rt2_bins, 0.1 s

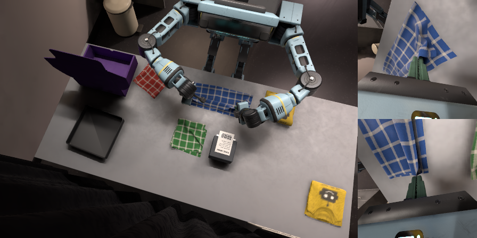R 513 -138 850, -22 0 -98, 98 1 -22, 1. L 505 127 842, -48 -29 -83, 73 40 -56, 2. Base. Camera 1026 4 2142, -28 -12 -95, -28 96 -4

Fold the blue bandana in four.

0 126 128 132 128 126 128 254 126 128 131 130 121 121 249 128 128 128
